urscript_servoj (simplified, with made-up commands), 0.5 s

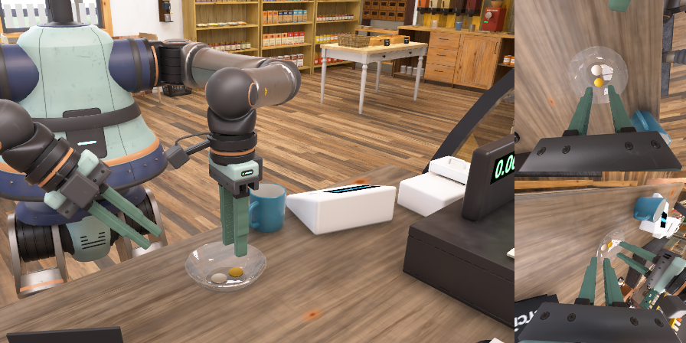R joints 105 30 -110 93 -60 35 -129, 509 17 973, 20 66 -72, -4 74 67, 12. L joints 89 25 -82 73 86 -97 140, 533 142 939, 1 1 -100, -100 -5 -1, 29. Torso joints 307. Camera 1078 -116 1299, -81 44 -38, 47 88 1
right: servoj([1.8396, 0.5254, -1.9282, 1.6299, -1.0496, 0.6174, -2.2448])
right: rq_move(218)
left: servoj([1.5515, 0.4295, -1.4250, 1.2688, 1.4999, -1.6970, 2.4506])
left: rq_move(164)
set_torso([0.307])

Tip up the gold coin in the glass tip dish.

left: servoj([1.4791, 0.4318, -1.4433, 1.2570, 1.4505, -1.6282, 2.4340])
